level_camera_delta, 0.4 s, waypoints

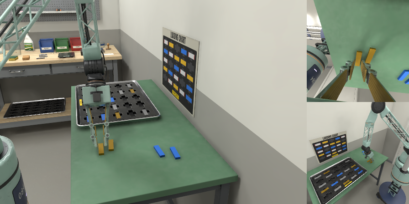R -231 607 989, 11 87 -49, 98 0 22, 27. Base. Camera 651, 0 39 92, 100 0 0

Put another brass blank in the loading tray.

R500512500500500500502 B500500500
